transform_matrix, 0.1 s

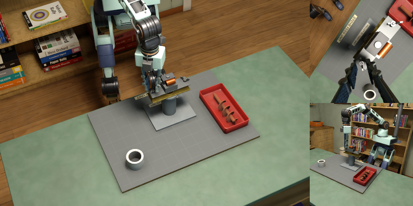R 673 26 205, 0 1 -100, 41 91 1, 27. Base. Camera 1741 -119 1388, -64 9 -77, 18 98 -3
matrix: -0.914 0.407 0.001 0.673 0.407 0.914 0.005 0.026 0.001 0.005 -1.000 0.205; gripper: 0.027
base: 0.000 0.000 0.000

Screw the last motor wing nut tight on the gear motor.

matrix: -0.879 0.477 0.001 0.672 0.477 0.879 0.005 0.027 0.001 0.005 -1.000 0.199; gripper: 0.000
